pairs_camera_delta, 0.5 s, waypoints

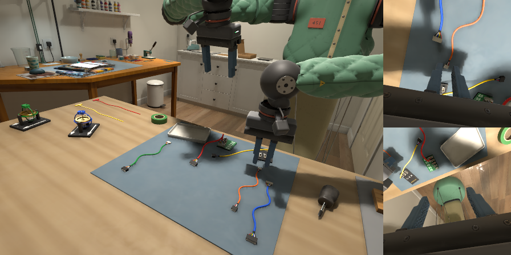R 79 -165 611, 11 80 59, -74 -33 58, 72. L 183 85 558, -6 90 43, -92 -22 32, 19. Camera 338, 6 -90 -43

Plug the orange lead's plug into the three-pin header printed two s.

R: position x=+0 y=+0 z=+0 | L: position x=+6 y=+13 z=+19 rotation rx=-0.7 ry=+9.4 rz=+4.4
